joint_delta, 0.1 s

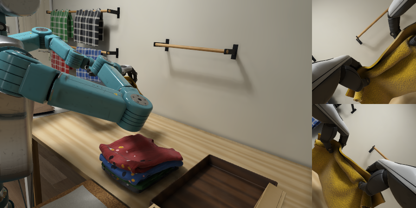R joints 78 30 -65 122 11 -79 64, 586 -45 254, 57 15 -80, 78 22 59, 5, tips 16 43 121, 21 63 125, 4 63 125. L joints 119 35 -110 124 22 -83 106, 595 114 252, 58 1 -81, -81 -4 -58, 5, tips 18 -43 122, 21 -64 125, 4 -62 125. Torso joints 219. Base. Camera -33 -836 462, 68 67 -28, 72 -69 8

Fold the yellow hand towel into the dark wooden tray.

R527451507452490465501495t501510496i499489496m500494497 L513534507459492595449495t500489496i499512496m500505498 B500500500
